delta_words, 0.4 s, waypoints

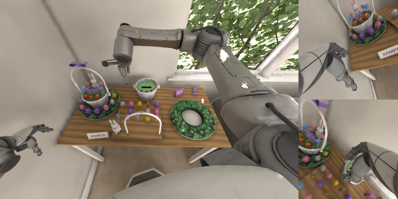R -150 384 512, 0 100 0, -30 0 96, 60, tips 13 14 134, 26 90 135, 6 89 135, -11 43 72. L -541 539 184, 0 100 0, 30 0 -96, 104, tips 9 10 133, 25 -112 135, 6 -113 135, -11 -113 131. Base. Head -17 49. Camera 724, 0 75 66, 100 0 0

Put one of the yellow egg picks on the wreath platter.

R right 51 down 159 away 13 tipaway 0 close 1t500500500i500498500m500500500r500500500 L right 0 tipaway 0 B500500500 E501500
